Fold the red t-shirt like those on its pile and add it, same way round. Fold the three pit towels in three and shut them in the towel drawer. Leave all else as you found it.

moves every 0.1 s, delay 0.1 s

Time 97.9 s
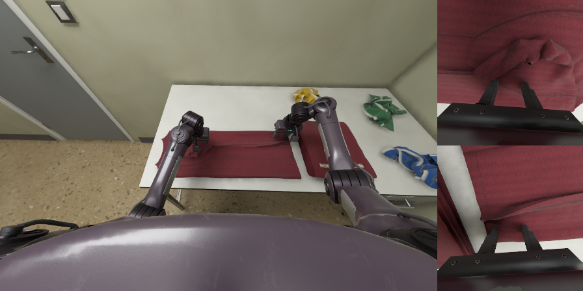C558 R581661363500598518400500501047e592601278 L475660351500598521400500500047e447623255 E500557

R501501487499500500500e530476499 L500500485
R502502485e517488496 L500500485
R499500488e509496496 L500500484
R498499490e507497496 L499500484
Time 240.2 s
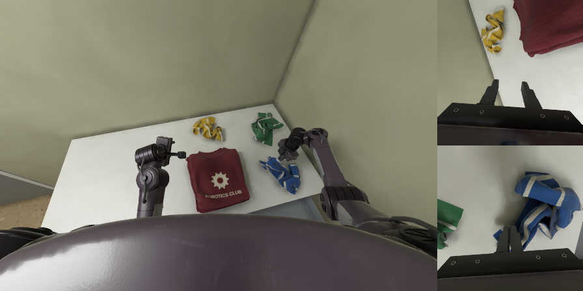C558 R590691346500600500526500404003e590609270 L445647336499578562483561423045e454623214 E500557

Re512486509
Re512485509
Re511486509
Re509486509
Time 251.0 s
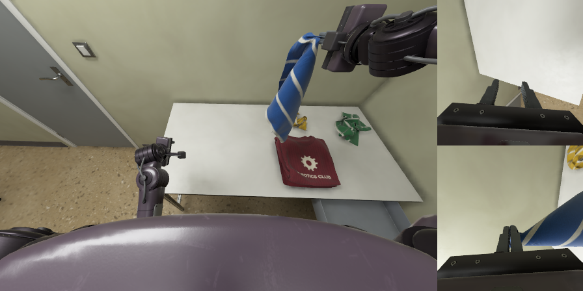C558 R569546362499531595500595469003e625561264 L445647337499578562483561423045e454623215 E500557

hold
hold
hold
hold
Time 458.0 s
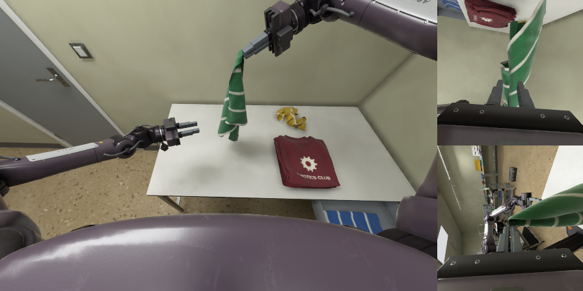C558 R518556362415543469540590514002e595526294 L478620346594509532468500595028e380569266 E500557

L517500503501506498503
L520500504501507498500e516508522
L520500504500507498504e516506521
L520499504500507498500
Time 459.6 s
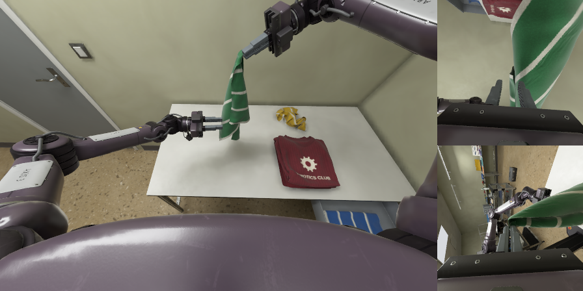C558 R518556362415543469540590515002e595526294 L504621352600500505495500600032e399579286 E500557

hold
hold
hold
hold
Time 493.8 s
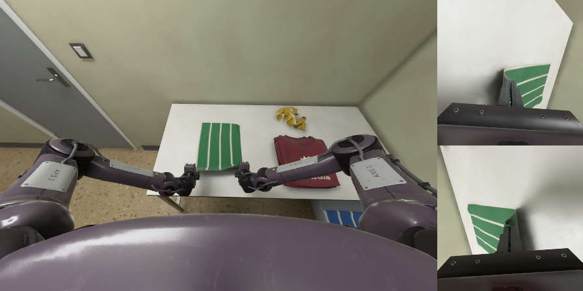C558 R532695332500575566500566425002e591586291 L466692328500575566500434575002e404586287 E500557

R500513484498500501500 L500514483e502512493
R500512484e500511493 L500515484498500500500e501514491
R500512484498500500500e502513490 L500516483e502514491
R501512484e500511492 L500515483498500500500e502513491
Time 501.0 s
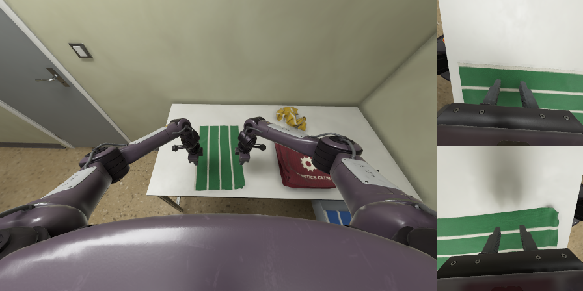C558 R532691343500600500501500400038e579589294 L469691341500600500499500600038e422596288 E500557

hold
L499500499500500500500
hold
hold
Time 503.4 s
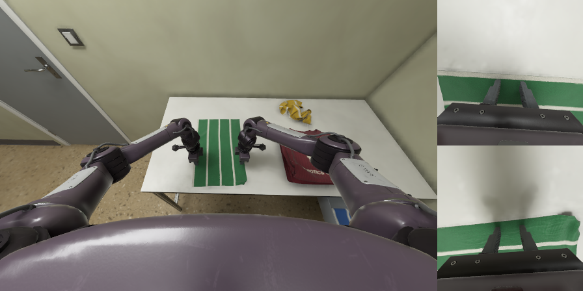C558 R532692343500600500501500400038e579589295 L469691342500600500499500600038e422596289 E500557

R500500499 L500501499
R500501499 L500503499
L500504499
R500501499 L500504499
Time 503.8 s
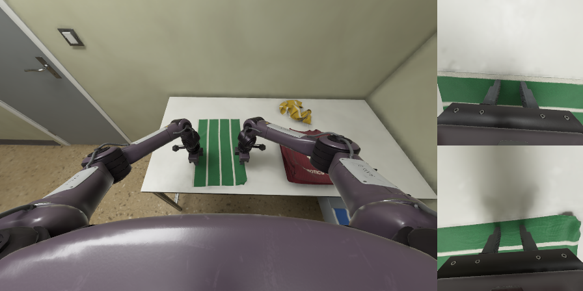C558 R532692343500600500501500400038e578589295 L468693342500600500499500600038e423596289 E500557

L500504499
R500501499500500500490 L500504498500500500490
hold
hold
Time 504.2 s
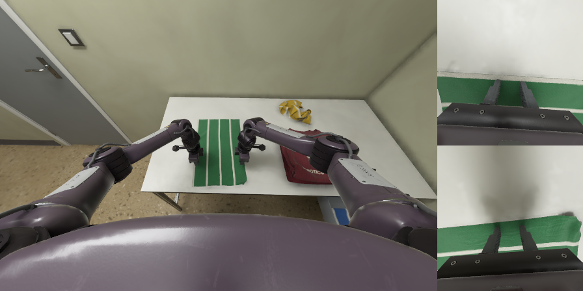C558 R532693344500600500501500400038e578590296 L468693342500600500499500600034e423596290 E500557

hold
R500500499 L499503498
R500501499
R500501499500500500490 L499503498500500500490
R500502499
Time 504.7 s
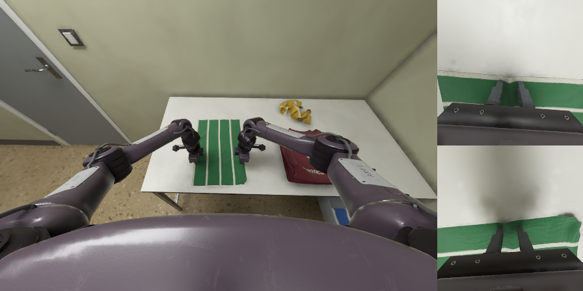C558 R532693344500600500501500400021e578590296 L468693342500600500499500600021e423596290 E500557

hold
hold
R500502499500500500492 L500504498500500500492
hold
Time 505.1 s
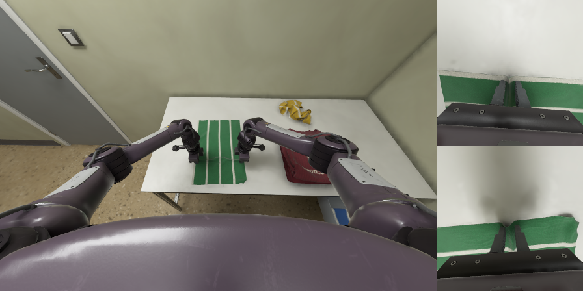C558 R532693344500600500501500400010e577590296 L469693343500600500499500600011e423596290 E500557

L499503498
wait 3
R500501498500500500495 L499503498500500500495
R500501498500500500495 L499503498500500500495
R500502499500500500495 L499503498500500500495
hold
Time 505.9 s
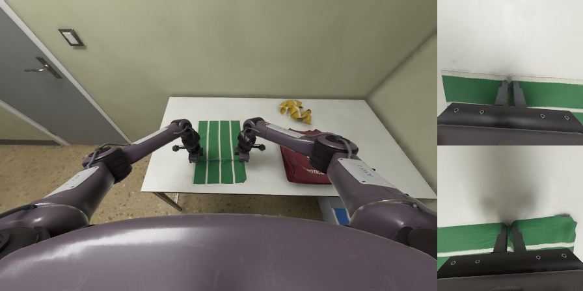C558 R532693344500600500501500400003e577590296 L468693342500600500499500600003e423596290 E500557

hold
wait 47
R501497498 L500499498499500500500
R501492498 L500494498
R500489499 L500490499
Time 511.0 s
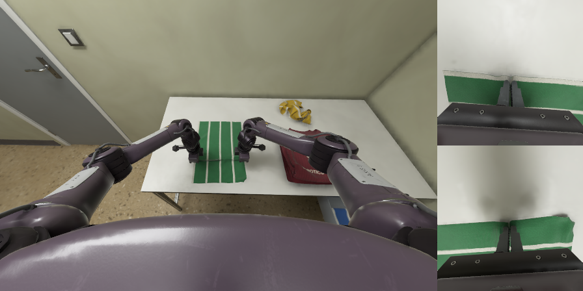C558 R532692343500600500501500400003e579589295 L468693342500600500499500600003e423596289 E500557

R500488499 L500487499
R500488499501500500500 L499487499501500500500
R500488500 L499488499
R501488500501500500500 L500489500501500500500
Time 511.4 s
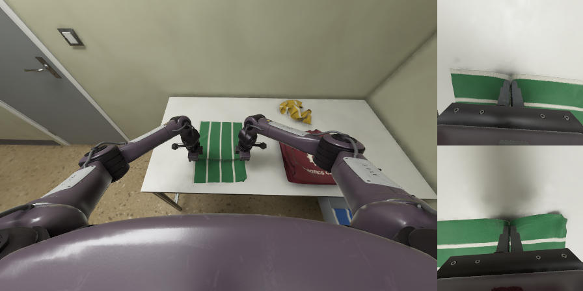C558 R532687344500600501501501400003e581587295 L468687342500600500499500600003e420595289 E500557

R500489500 L501490501
R500494500 L500494500
R500498499
hold
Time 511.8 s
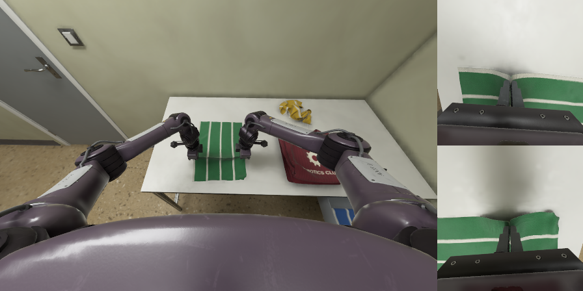C558 R533684344500600502501502400003e582586295 L468684342500600501499499600003e420594290 E500557

L500499498
hold
hold
hold
hold
R500499498
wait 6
R500489501503500500500 L500489502503500500500
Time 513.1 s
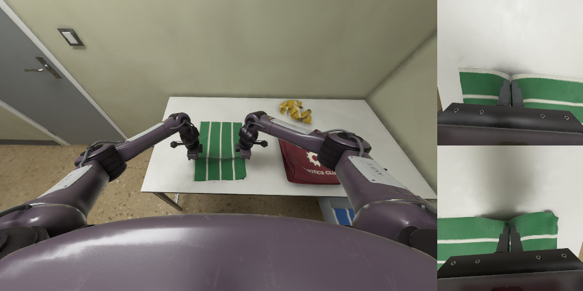C558 R532684344500600501501501400003e582586295 L468684342500600501499499600003e420594289 E500557

R500479504506500500500 L500479504506500500500
R500475506506500500500 L500475505506500500500
R500475505506500500500 L500475505506500500500
R500476505506500500500 L500475506506500500500
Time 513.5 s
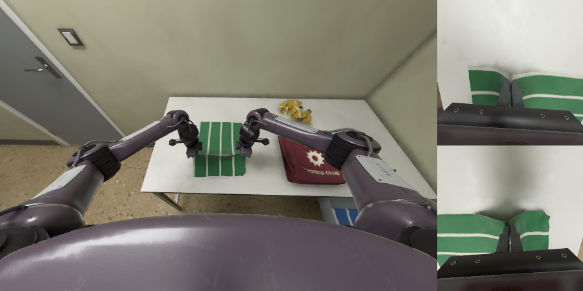C558 R532675346500600509501509400003e588583295 L469676345500600509499491600003e415592289 E500557

R500477505506500500500 L499476505506500500500
R500476506506500500500 L500476505506500500500e492489504
R500476506506500500500 L500476506506500500500e492484507
R500476505506500500500 L500475506506500500500e493482507
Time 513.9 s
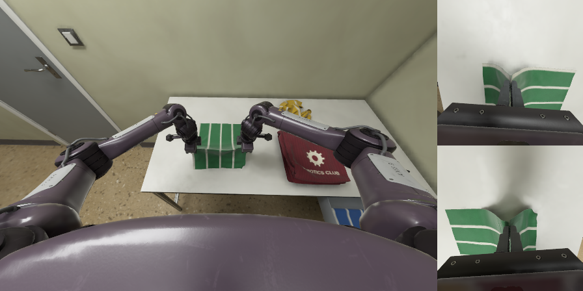C558 R532665349500598518501518402003e592579294 L468665348500598518499482598003e410587290 E500557

R500476505506500500500 L500475505506500500500e493481506
R500476505506500500500 L500476505506500500500e493481506
R500476505507500500500 L500476505507500500500e493482505
R500475506508500500500 L500475506508500500500e493486502
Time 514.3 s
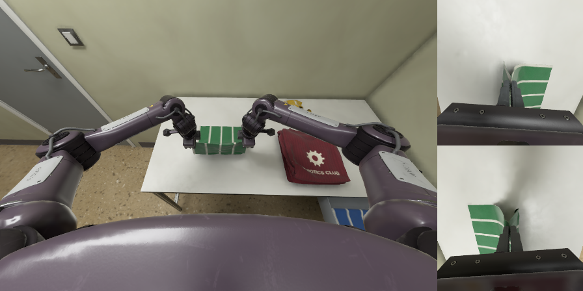C558 R532654352500596528501528404003e595576294 L468655350500596528499472596003e406579292 E500557

R500475507508500500500 L500475507508500500500
R500476507509500500500 L500475507509500500500
R499475506509500500500 L500476506509500500500
R500475506509500500500 L500475506509500500500
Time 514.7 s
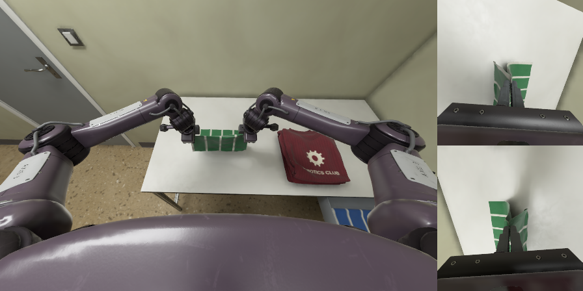C558 R532644355500592540501540408003e598573293 L468644354500592540499460592003e403575291 E500557

R500475506509500500500 L500474507509500500500
R500475506509500500500 L500475507508500500500
R500475506509500500500e504490500 L500475506508500500500
R500475506508500500500 L500475506509500500500
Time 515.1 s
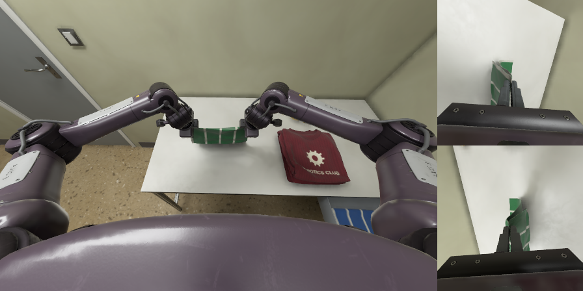C558 R532633358499585552501552415003e601569292 L468633357500586551499449586003e401572291 E500557

R500475506508500500500 L500475506509500500500
R500475504508500500500 L500475505508500500500
R500474503508500500500 L500474504507500500500
R500474502507500500500 L500474502507500500500e498486502
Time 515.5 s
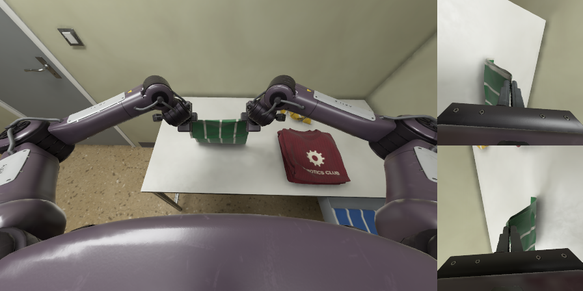C558 R532623361499579561501561421003e603567292 L468624360500579561499439579003e399570290 E500557

R500475501506500500500 L500475501506500500500e497478504
R500474501505500500500e501486503 L500474501506500500500e498476503
R500474500505500500500e501479503 L500474501506500500500e498479502
R500474500506500499500e501478502 L500474501505500500500e499480503
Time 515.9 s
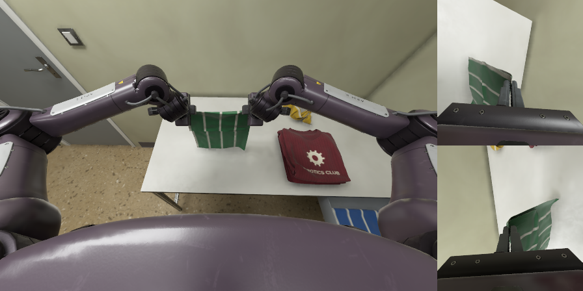C558 R532610362499572569501569428003e604559292 L468611361500572569499431572003e397559291 E500557

R500475500506500499500e499479501 L499475500505500500500e499479501
R499474500506500500500e502479502 L500474500506500500500e499478500
R500474500505500500500e501479500 L500474501506500500500e499479502
R500474500505500500500e500478499 L500474501506500500500e500479501
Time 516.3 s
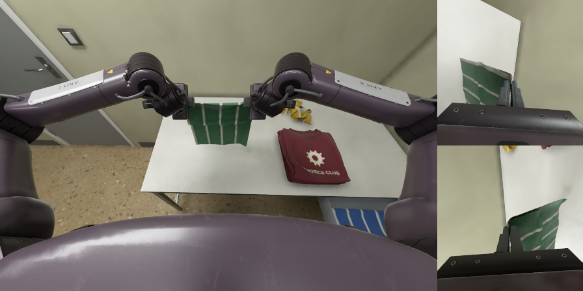C558 R532600363499566575501575434003e605550292 L468600362500566575499425566003e397550291 E500557

R500476501505500500500e500480499 L500476501505500500500e501480500
R500485500504500500500e500489499 L500485500503500500500e501488501
R500494499
hold
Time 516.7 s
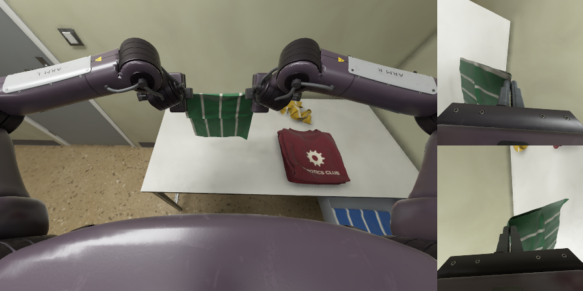C558 R532592363499561579501579439003e605544292 L468592363500562579499421562003e396544291 E500557

L500499499
hold
hold
hold
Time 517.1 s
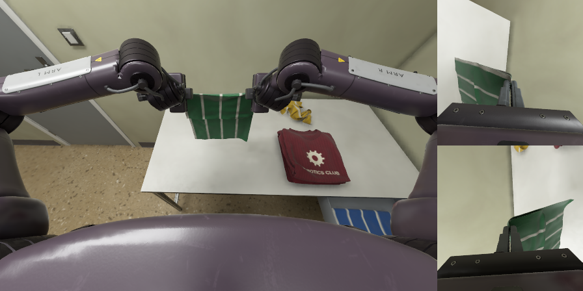C558 R532592363499561579501579439003e605544292 L468592363500562579499421562003e396544291 E500557

hold
hold
hold
hold
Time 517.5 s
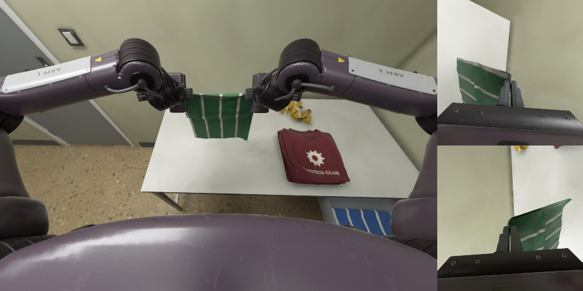C558 R532592363499561579501579439003e605544292 L468592363500562579499421562003e396544291 E500557

hold
hold
hold
hold
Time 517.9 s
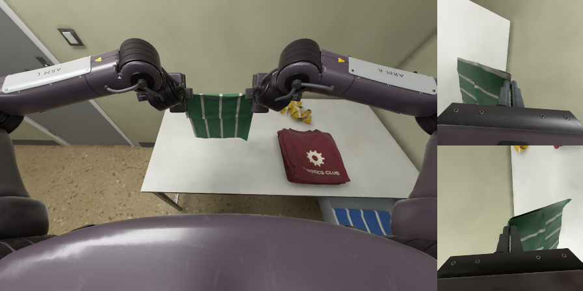C558 R532592363499561579501579439003e605544292 L468592363500562579499421562003e396544291 E500557

hold
hold
hold
hold
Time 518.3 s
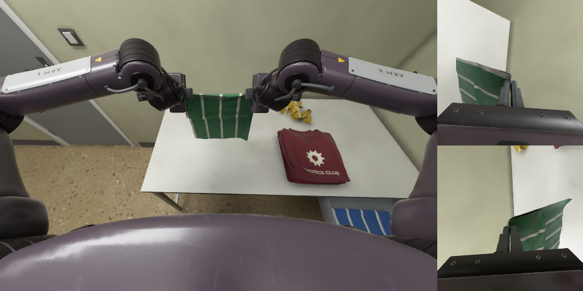C558 R532592363499561579501579439003e605544292 L468592363500562579499421562003e396544291 E500557

B499497499
B498492496
B496485493
B494479489
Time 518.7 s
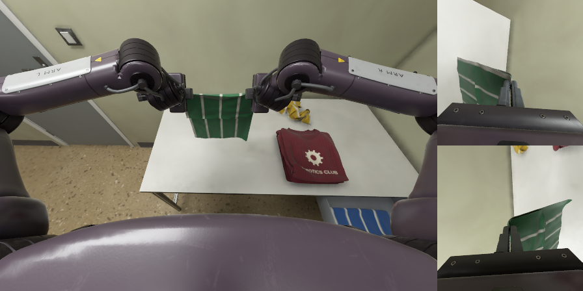C558 R533592363499561579501579439003e605544292 L468592363500562579499421562003e397544290 E500557

B491472485
B489465482
B488460480
B486455478
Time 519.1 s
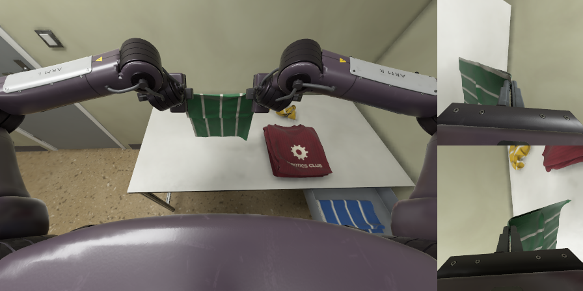C558 R533592363499561579501579439003e606544291 L469592363500561579499421561003e397544291 E500557

B484450475
B483446473
B482444471
B481441470
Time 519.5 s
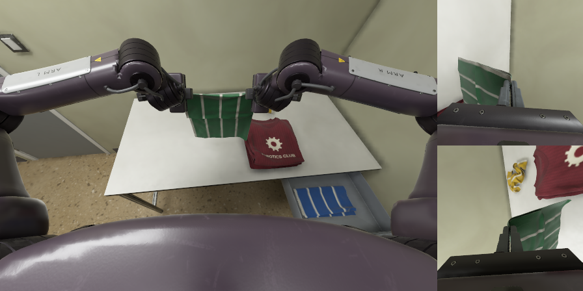C558 R532592363499561579501579439003e605544291 L468592363500562579499421562003e397544290 E500557

B480438469
B480437468
B480437468
B480438468
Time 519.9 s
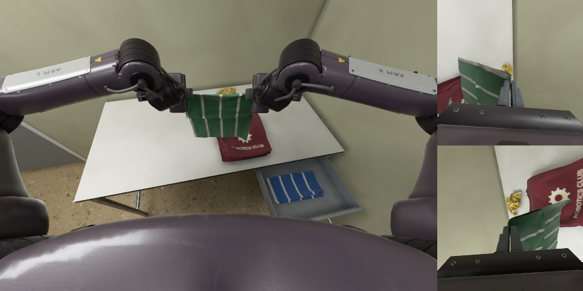C558 R532592363499561579501579439003e605544291 L468592363500562579499421562003e396544290 E500557

B480439469
B481441470
B482443471
B483447473
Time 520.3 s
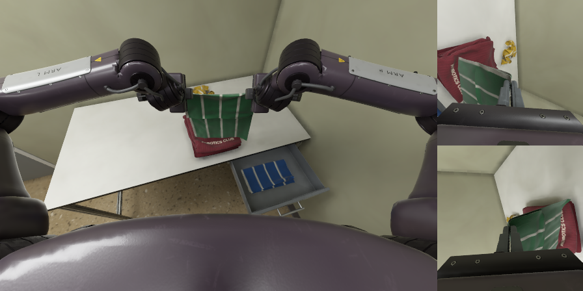C558 R532592363499561579501579439003e605544292 L468592363500562579499421562003e396544291 E500557

B485451475
B486455477
B488460480
B490466483
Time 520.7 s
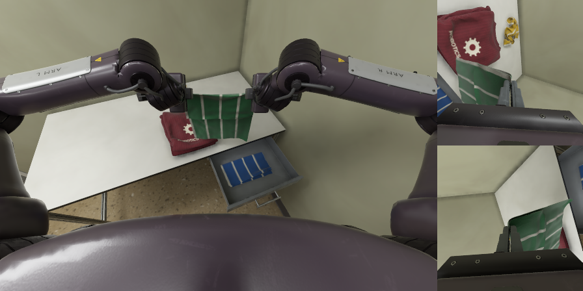C558 R532592364499561579501579439003e604544292 L468592363500562579500421562003e395544291 E500557

B492473486
B493479489
B495486493
B498492496
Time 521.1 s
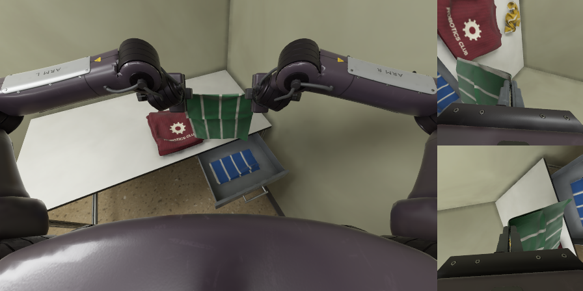C558 R532592364499561579501579439003e604544292 L467592363500562579499421562003e395544291 E500557

R497499499500501500500
hold
hold
hold
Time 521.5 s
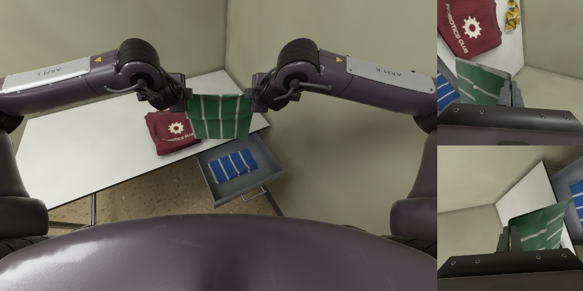C558 R532592364500561579500579439003e605544292 L468592363500562579499421562003e397544290 E500557

hold
R502499497
R501499498
hold
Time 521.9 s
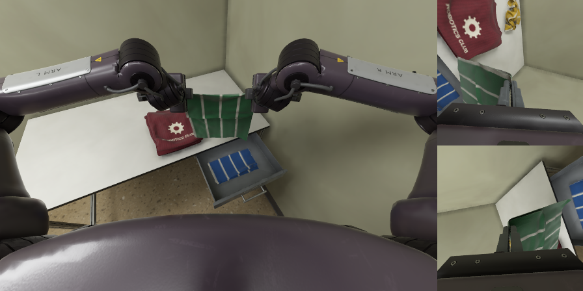C558 R532592363499561579500579439003e604544292 L468592363500561579499421561003e396544291 E500557

hold
hold
hold
hold
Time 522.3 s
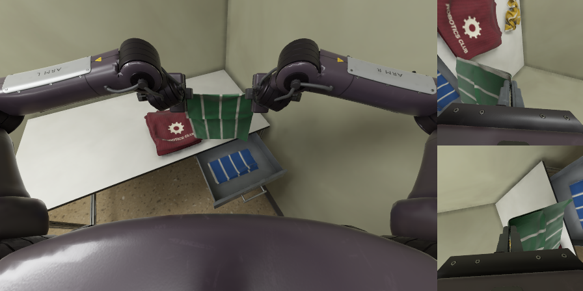C558 R532592363499561579500579439003e605544292 L468592363500562579499421562003e396544291 E500557

hold
hold
hold
hold
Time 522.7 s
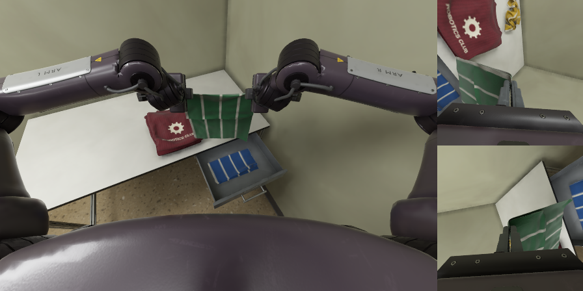C558 R532592363499561579500579439003e605544292 L468592363500562579499421562003e396544291 E500557

hold
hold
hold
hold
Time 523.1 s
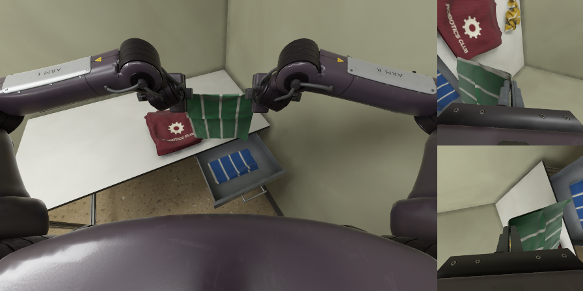C558 R532592363499561579500579439003e605544292 L468592363500562579499421562003e396544291 E500557

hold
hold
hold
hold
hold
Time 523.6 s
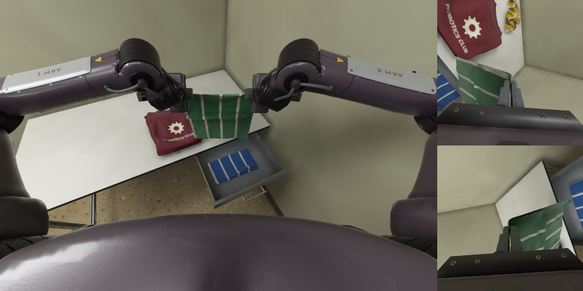C558 R532592363499561579500579439003e605544292 L468592363500562579499421562003e396544291 E500557

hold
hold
R501502499500498500500 L503502494501498498500e504495503
R503506499500495500500 L506505489501495496500e508491505
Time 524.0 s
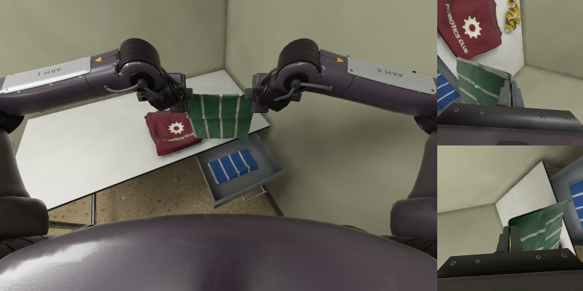C558 R532592364499561579501579439003e606545291 L469593362500561579498421561003e397543291 E500557

R505507499500494500500 L507506487501495495500e509491506
R505507499500494500500 L508507487500495495500e509490505
R504507499499494500500 L507507487500494495500e511489506
R503506500499495500500 L506506488501494495500e514487507
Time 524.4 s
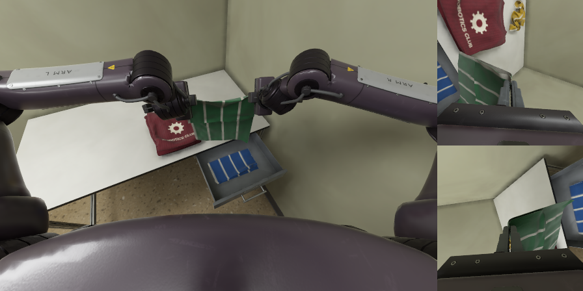C558 R534596364492562578507578438003e611548286 L471596357498561579486421560003e401538294 E500557

R502507500500495500500 L506507488501494495500e513486506
R503507499500494500500 L505507487500495495500e515487506
R503506499500494500500 L506507487500495495500e516487506
R503506499500494500500 L507507487501494495500e518487507
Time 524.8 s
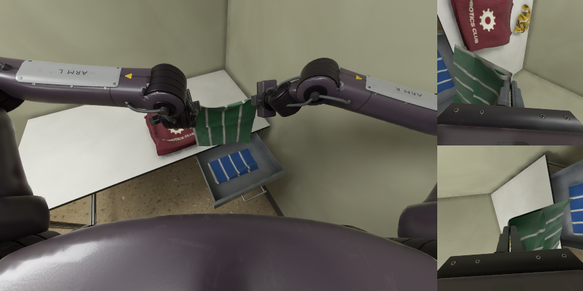C558 R535599364486563577512578439003e615549282 L474599353496560580477422558003e406534296 E500557

R503507499499494500500 L506506487501494495500e521487507
R504507500500495500500 L506507487501495495500e521487506
R503506500500495500500 L506507487501495495500e522487505
R503507499500494500500 L506507487500494495500e524488505
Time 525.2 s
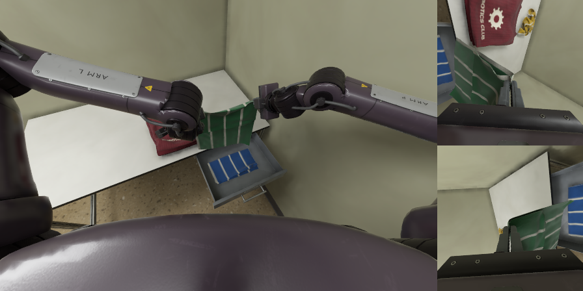C558 R537603365479563575517578439003e619551277 L477603348494559581464423554003e418526299 E500557

R502507499500494500500 L506507487500494495500e525488504
R503506499499495500500 L506507488501495495500e526488503
R502506499500494500500 L505507487501495495500e526489502
R502506500500494500500 L505507487500494494500e527490501
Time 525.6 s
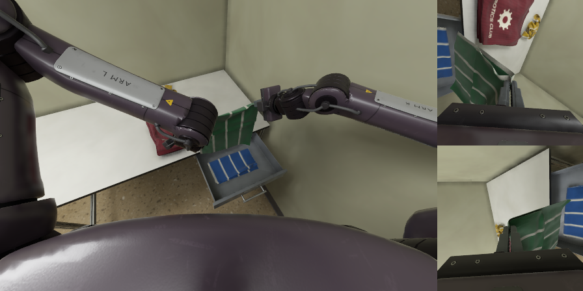C558 R538606365474564572522577440003e620552274 L480606343493559581456426550003e426522300 E500557

R503507499500495500500 L506507487500494494500e528489499
R503507499500495500500 L506507487501495495500e529492499
R504508496499496500500 L506508487500497496500e527493497
R506509492498497500500 L507510487498498497500e524493496
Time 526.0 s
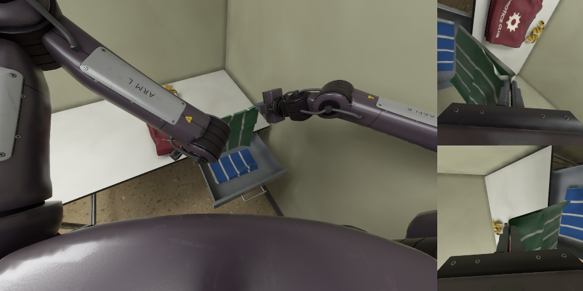C558 R540610365467564569527577442003e622553270 L483610338491559580445430546003e442516300 E500557

R508511489498499499500 L508511487497500498500e522493495
R508511488498500498500 L509512487497501498500e521494495
R508511487498500499500 L509512486497501498500e521495495
R509512487498500499500 L509512487497502499500e520497495
